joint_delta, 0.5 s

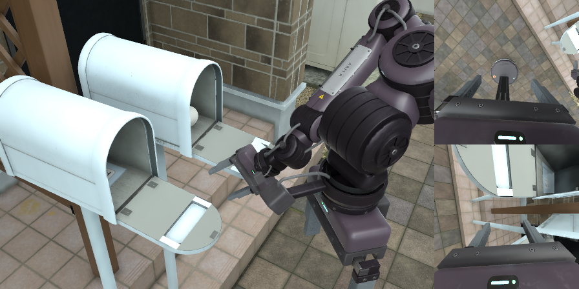R joints 23 100 -61 120 -6 -40 36, 467 -487 1061, 69 -34 -64, 48 -45 75, 72. L joints 147 5 -116 86 -77 57 164, 444 -3 1370, 0 0 -100, 0 -100 0, 110. Torso joints 891. Camera 656 298 1835, -17 -76 -63, -98 22 0

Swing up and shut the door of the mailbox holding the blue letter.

R421290430433817418206500
